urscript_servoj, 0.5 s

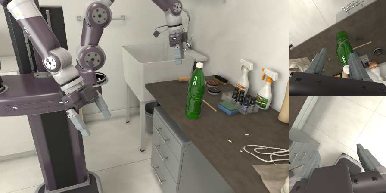R joints -53 12 24 111 -5 2 17, 329 163 975, 31 39 -87, 66 -74 -10, 94. L joints 91 14 -1 112 8 43 -45, 76 589 1075, 9 21 -97, -78 62 6, 56. Torso joints 695. Camera 922 102 1368, -83 31 -45, 34 94 3
servoj([-0.9180, 0.2128, 0.4259, 1.9446, -0.0795, 0.0328, 0.2969]) # right
rq_move(0) # right
servoj([1.5856, 0.2418, -0.0145, 1.9492, 0.1391, 0.7523, -0.7882]) # left
rq_move(103) # left
set_torso([0.695])

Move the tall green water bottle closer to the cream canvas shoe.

servoj([-0.9333, 0.0602, 1.3519, 1.0879, -0.5029, -0.1360, 0.5619]) # right
servoj([1.5247, 0.3794, -0.1568, 1.9001, 0.0415, 0.7330, -1.4859]) # left
set_torso([0.696])
